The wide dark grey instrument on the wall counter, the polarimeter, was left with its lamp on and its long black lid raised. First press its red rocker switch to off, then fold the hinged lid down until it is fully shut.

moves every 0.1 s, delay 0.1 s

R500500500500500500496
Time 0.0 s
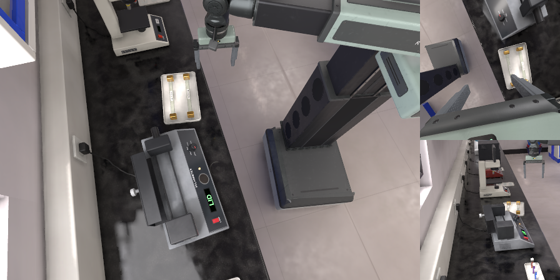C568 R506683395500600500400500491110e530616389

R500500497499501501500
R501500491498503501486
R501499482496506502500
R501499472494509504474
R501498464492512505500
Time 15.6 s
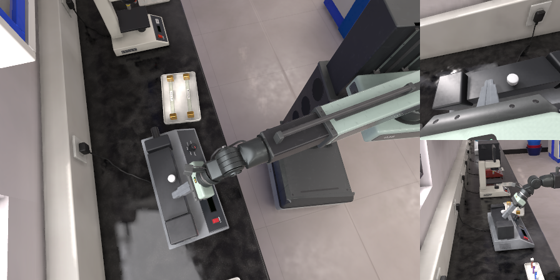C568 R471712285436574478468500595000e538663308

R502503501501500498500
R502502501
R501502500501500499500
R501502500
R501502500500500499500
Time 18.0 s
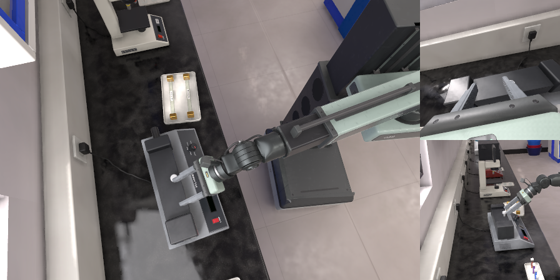C568 R475702286423558474468500595068e550663312

R500497500499500501514
hold
R500500500
hold
R500495500e501495499
R500488500e501488499
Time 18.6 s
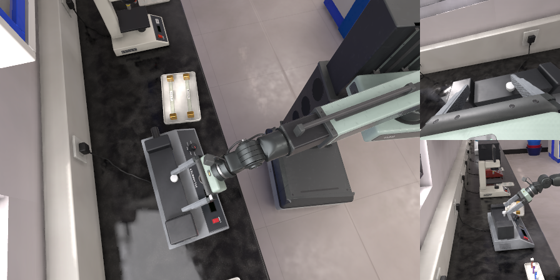C568 R475700286421555473468500595110e551663313

R500480500e501482499
R500474500e502478500
R500471500e503477500
R501473500e503478500
R500474500e502478499
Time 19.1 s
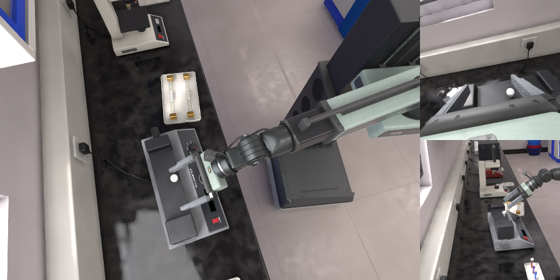C568 R475690286421554473468500595110e552653313

R500475500e501478499
R500478500e500478499
R500483500e498480498
hold
hold
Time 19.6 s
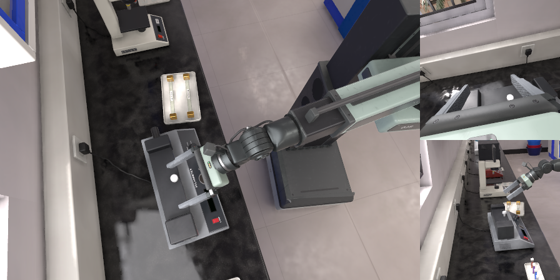C568 R475678286421555473468500595110e552641313

hold
hold
hold
R500499500
hold
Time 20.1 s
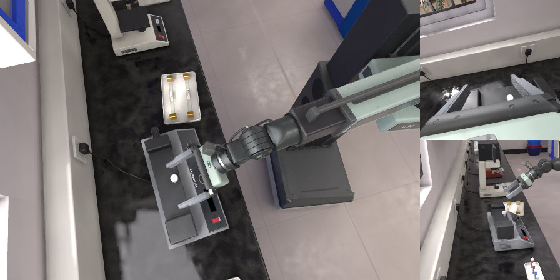C568 R475678286421555473468500595110e551641313

hold
hold
hold
hold
hold
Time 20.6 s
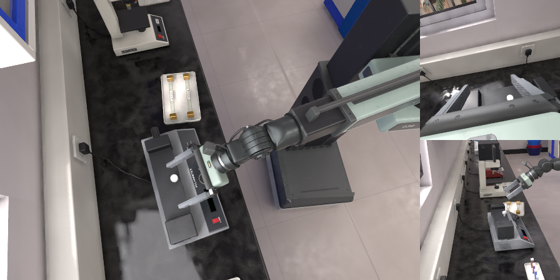C568 R475678286421555473468500595110e552641313

done
